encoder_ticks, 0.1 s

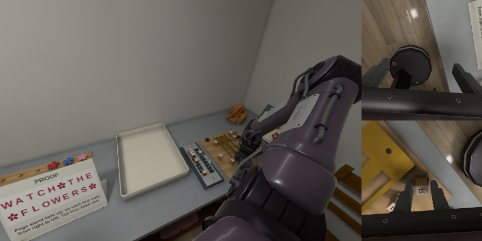R joints 11 118 -76 103 -24 16 62, 169 -609 35, 0 0 -100, -47 88 0, 30. L joints 153 41 -147 113 -67 37 -172, 444 267 292, 0 0 -100, 67 -75 0, 110. Torso joints 738. Base. Camera 112 -68 667, 54 -61 -58, -75 -66 0
2170,3395,1181,3223,1780,2229,2758,30,3792,2519,375,3333,1284,2465,87,110,738,0,0,2048

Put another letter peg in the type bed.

2170,3395,1181,3223,1780,2230,2758,0,3792,2519,376,3333,1284,2465,87,110,738,0,0,2048
